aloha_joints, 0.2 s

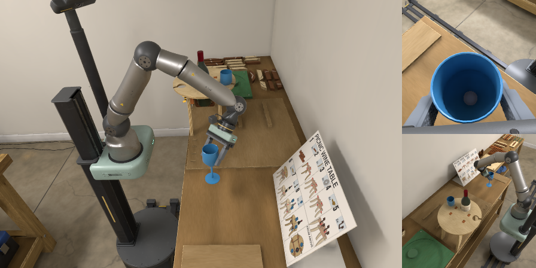R joints 11 29 5 100 -33 81 -37, 453 -172 220, -47 -46 -76, -70 71 0, 67. Torso joints 576. Base. Camera 501 -913 929, -8 78 -62, 100 4 -8
[0.194, 0.514, 0.080, 1.748, -0.583, 1.415, -0.643, 0.61, 0.576, 0.000, 0.000, 0.000]

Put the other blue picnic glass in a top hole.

[0.181, 0.493, 0.085, 1.775, -0.578, 1.415, -0.627, 0.59, 0.576, 0.000, 0.000, 0.000]
